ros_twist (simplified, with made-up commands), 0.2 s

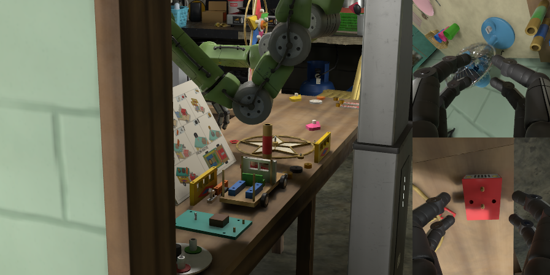R 554 -373 65, 0 0 -100, 99 -14 0, 82, tips 18 -49 147, 18 49 147, -18 49 147, -18 -49 146. L 574 338 321, 68 20 -71, -68 54 -50, 27, tips 18 21 146, 18 -22 147, -18 -22 147, -18 21 147. Base. Camera -391 1752 677, 40 -88 -27, -91 -41 -1

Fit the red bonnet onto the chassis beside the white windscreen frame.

right_twist: {linear: {x: 0.002, y: 0.000, z: 0.001}, angular: {x: 0.01, y: 0.02, z: 0.00}}
right_gripper: {position: 0.081}
right_thumb: {thumb_x: 0.000, thumb_y: 0.000, thumb_z: 0.000}
right_index: {index_x: 0.000, index_y: 0.000, index_z: 0.000}
right_middle: {middle_x: 0.000, middle_y: 0.000, middle_z: 0.000}
right_ring: {ring_x: 0.000, ring_y: 0.000, ring_z: 0.000}
left_twist: {linear: {x: 0.000, y: 0.000, z: 0.000}, angular: {x: 0.00, y: 0.00, z: 0.00}}
left_gripper: {position: 0.026}
left_thumb: {thumb_x: 0.000, thumb_y: 0.000, thumb_z: 0.000}
left_index: {index_x: 0.000, index_y: 0.000, index_z: 0.000}
left_middle: {middle_x: 0.000, middle_y: 0.000, middle_z: 0.000}
left_ring: {ring_x: 0.000, ring_y: 0.000, ring_z: 0.000}
cmd_vel: {linear: {x: 0.000, y: 0.000}, angular: {z: 0.00}}
